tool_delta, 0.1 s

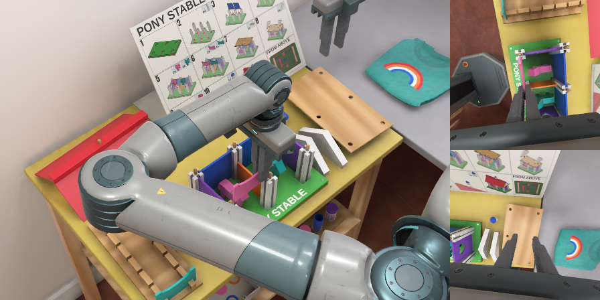R 256 995 1133, 0 100 0, 79 0 61, 37. L 71 1025 770, 0 100 0, -66 0 75, 4. Base. Camera 1908, 0 78 63, 100 0 0

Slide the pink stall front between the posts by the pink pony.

R500500500500500500501 L501500510500500500496 B500500500
